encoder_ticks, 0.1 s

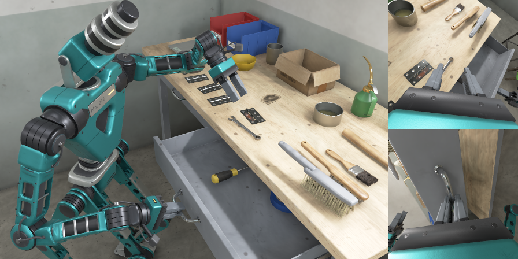R joints -13 24 0 127 -116 57 53, 398 -134 798, 57 71 -41, -30 -28 -91, 11. L joints 73 49 -41 117 68 -93 -139, 503 194 1048, 63 -23 -74, -27 -96 8, 47. Torso joints 101. Camera 679 -776 1614, -27 76 -59, 95 32 -2
1899,2318,2046,3498,733,2699,2649,11,2882,2607,1578,3377,2823,986,465,47,101

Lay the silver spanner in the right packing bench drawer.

1895,2321,2044,3505,728,2705,2651,0,2863,2616,1562,3322,2868,999,329,47,101
